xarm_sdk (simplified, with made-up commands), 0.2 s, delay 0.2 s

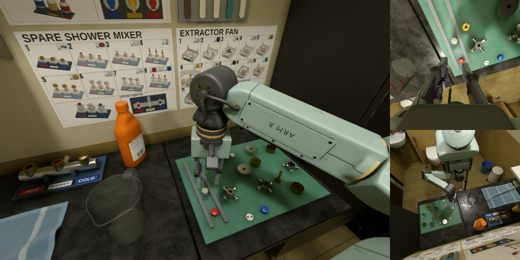R 523 -123 132, 0 0 -100, -27 -96 0, 31. Base. Head -13 34. Camera 242 -21 488, 80 -19 -56, -23 -97 0
arm.set_servo_cartesian([522.5, -122.6, 132.2, -179.7, 0.0, -15.6])
arm.set_gripper_position(222)
base.move(0.0, 0.0, 0.0)
head.move(-13.5, 34.4)

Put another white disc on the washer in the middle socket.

arm.set_servo_cartesian([476.7, -198.0, 86.5, -179.9, 0.3, -18.5])
base.move(-0.2, -0.2, 0.0)
head.move(-13.4, 34.4)
